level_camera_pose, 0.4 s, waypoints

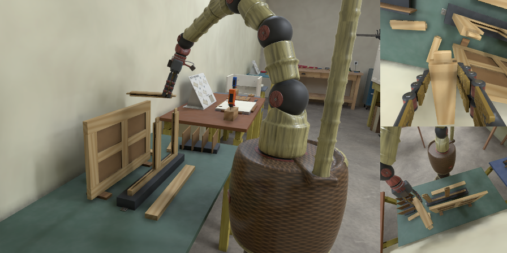R -107 256 1520, -31 95 2, -3 1 -100, 49. Base. Camera 627, 1 28 96, 100 -4 0
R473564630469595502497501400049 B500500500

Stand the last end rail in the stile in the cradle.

R477551614485599495542502409040
